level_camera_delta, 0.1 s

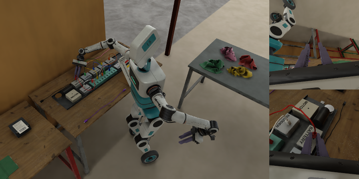R -503 1414 1507, -21 71 -68, -96 0 29, 14. L 382 1271 759, -58 81 10, -18 0 -98, 31. Base. Camera 1496, 3 72 70, 100 -5 0

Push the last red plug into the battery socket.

R500503500500500500486 L500500500 B500500500
